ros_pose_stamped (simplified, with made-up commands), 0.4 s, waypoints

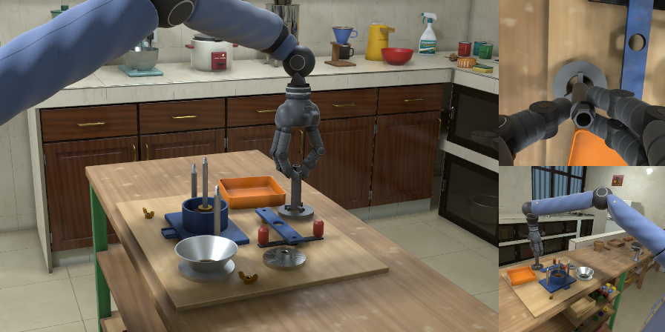R 959 -39 128, -3 -9 -100, -100 5 2, 12, tips 0 -21 175, 15 13 178, -15 14 178. Base. Camera 207 -1338 616, 41 86 -30, 90 -43 2
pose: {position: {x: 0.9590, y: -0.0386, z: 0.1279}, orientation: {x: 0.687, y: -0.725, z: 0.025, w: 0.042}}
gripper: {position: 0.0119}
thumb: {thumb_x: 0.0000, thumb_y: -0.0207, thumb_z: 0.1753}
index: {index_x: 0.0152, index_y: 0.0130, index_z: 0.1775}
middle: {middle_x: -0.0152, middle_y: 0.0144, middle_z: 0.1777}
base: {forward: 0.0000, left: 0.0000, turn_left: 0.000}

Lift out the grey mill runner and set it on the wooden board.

pose: {position: {x: 0.9576, y: -0.0410, z: 0.1243}, orientation: {x: 0.687, y: -0.725, z: 0.028, w: 0.044}}
gripper: {position: 0.0004}
thumb: {thumb_x: 0.0000, thumb_y: -0.0071, thumb_z: 0.1689}
index: {index_x: 0.0152, index_y: 0.0020, index_z: 0.1731}
middle: {middle_x: -0.0152, middle_y: 0.0007, middle_z: 0.1720}
base: {forward: 0.0004, left: 0.0001, turn_left: 0.000}
